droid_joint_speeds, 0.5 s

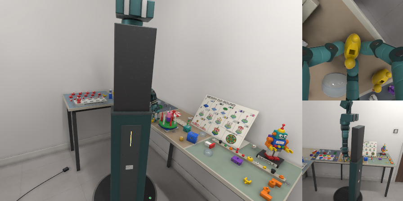R joints 51 -8 91 -34 -80 -87, 204 -224 817, 11 4 -99, 73 67 11, 21, tips 0 -21 151, 16 9 151, -14 8 150. Torso joints 831. Base. Camera -943 82 1391, 92 -22 -32, -20 -98 9

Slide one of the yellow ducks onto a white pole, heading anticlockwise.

[0.00, -0.02, 0.16, 0.01, -0.12, -0.08, 0.97, 0.000, 0.000, 0.000, 0.004, -0.001, 0.002, -0.008, 0.004, 0.006, 0.000, 0.000, 0.000, 0.000]
